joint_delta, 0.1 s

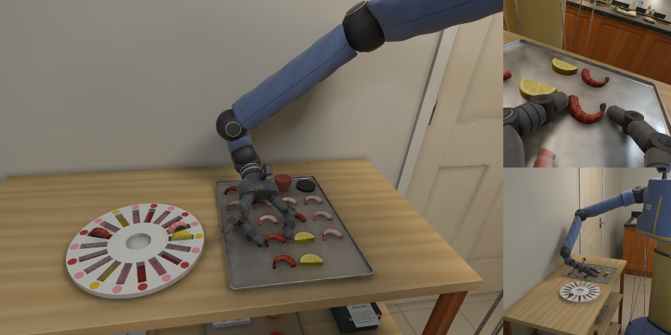R joints 67 39 -109 73 -74 59 57, 560 -218 25, -67 65 -35, 64 75 17, 94, tips 0 -35 175, 15 126 155, -15 37 178. Torso joints 935. Base. Camera 343 381 567, 37 -79 -49, -89 -45 3

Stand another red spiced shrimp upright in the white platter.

R502499495500506502504499i500500500m500500501 B500500500
